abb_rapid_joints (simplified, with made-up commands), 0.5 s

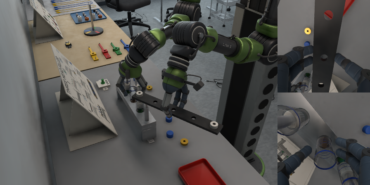R joints -34 14 83 -36 -83 -110, 523 4 921, -2 2 -100, -81 59 3, 43, tips 0 -31 145, 12 30 147, -12 30 146. L joints 2 -3 120 -17 -81 -156, 485 267 1022, 0 0 -100, 88 48 0, 35, tips 0 27 145, 12 -25 146, -12 -25 146. Torso joints 759. Base. Camera 812 802 1549, -30 -75 -59, -92 40 -5
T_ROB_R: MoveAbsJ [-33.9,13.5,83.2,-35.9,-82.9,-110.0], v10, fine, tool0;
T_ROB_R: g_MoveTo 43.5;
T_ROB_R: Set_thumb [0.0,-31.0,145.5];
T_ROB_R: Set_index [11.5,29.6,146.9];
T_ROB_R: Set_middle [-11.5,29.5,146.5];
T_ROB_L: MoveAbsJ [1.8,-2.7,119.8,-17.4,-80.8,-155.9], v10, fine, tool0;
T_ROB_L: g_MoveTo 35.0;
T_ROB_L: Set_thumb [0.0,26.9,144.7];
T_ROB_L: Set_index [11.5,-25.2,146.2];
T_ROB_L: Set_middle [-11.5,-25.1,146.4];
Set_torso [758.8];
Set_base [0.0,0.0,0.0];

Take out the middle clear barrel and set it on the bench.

T_ROB_R: MoveAbsJ [-33.9,13.4,83.2,-35.9,-82.8,-109.9], v10, fine, tool0;
T_ROB_R: g_MoveTo 32.1;
T_ROB_R: Set_thumb [0.0,-25.0,145.5];
T_ROB_R: Set_index [11.5,23.6,146.9];
T_ROB_R: Set_middle [-11.5,24.5,146.5];
T_ROB_L: MoveAbsJ [1.8,-2.7,119.9,-17.4,-80.9,-156.0], v10, fine, tool0;
T_ROB_L: g_MoveTo 20.1;
T_ROB_L: Set_thumb [0.0,15.2,141.2];
T_ROB_L: Set_index [11.5,-16.2,143.5];
T_ROB_L: Set_middle [-11.5,-15.0,143.7];
Set_base [0.2,0.0,0.0];
